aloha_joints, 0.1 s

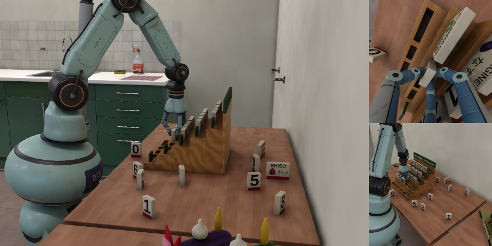R joints -39 20 120 -6 33 45, 301 267 917, -2 2 -100, 100 -2 -2, 17, tips 0 -22 146, 12 7 145, -12 7 145. Torso joints 275. Base. Camera 613 -1229 1333, -18 96 -24, 98 18 0
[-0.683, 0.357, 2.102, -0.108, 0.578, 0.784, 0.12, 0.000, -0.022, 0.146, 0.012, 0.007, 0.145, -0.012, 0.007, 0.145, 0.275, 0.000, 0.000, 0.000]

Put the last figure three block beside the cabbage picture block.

[-0.683, 0.356, 2.103, -0.109, 0.576, 0.785, 0.01, 0.000, -0.019, 0.145, 0.011, 0.006, 0.145, -0.010, 0.005, 0.144, 0.275, 0.000, 0.000, 0.000]
